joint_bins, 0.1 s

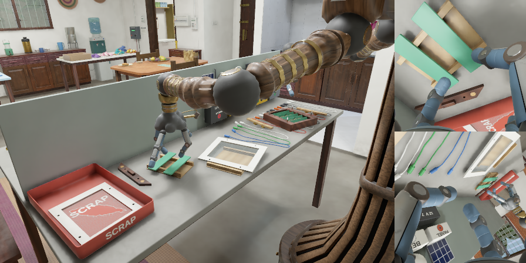R joints 64 71 -95 123 96 -57 -36, 553 -67 1021, 1 71 -71, 1 71 71, 21, tips 0 -21 179, 146 0 158, 0 20 178, -146 0 158. L joints 87 78 -100 104 76 -84 40, 545 583 897, 0 0 -100, -93 -37 0, 54, tips 0 36 179, 146 0 157, 0 -37 179, -146 0 157. Torso joints 362. Base. Camera -245 1142 1397, 69 -61 -39, -67 -74 -3

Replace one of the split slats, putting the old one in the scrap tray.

128 128 128 128 128 128 128 29 128 128 128 128 128 128 128 128 128 128 128 128 128 127 123 127 125 134 127 70 128 128 128 128 128 128 128 128 128 128 128 128 128 128 128 128
